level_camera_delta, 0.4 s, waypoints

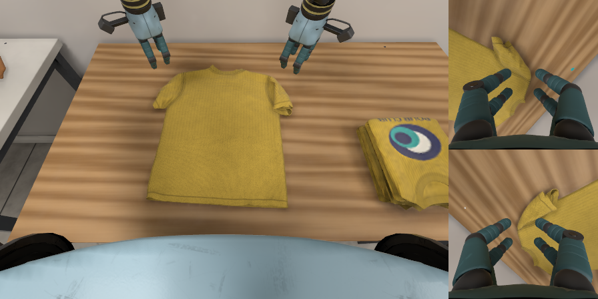R 192 356 462, 5 99 15, -56 15 -81, 37, tips 18 -26 131, 19 26 131, -19 27 131, -19 -27 131. L -186 355 481, -4 99 15, -46 -15 88, 37, tips 19 26 131, 19 -26 131, -19 -27 131, -19 26 131. Base. Head 0 62. Camera 494, 0 88 47, 100 0 0

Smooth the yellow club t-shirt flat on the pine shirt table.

R506553487485560509497t500501500i500499500m500499500r500501500 L494553494485451492498t500499500i500501500m500500500r500499500 B500500500
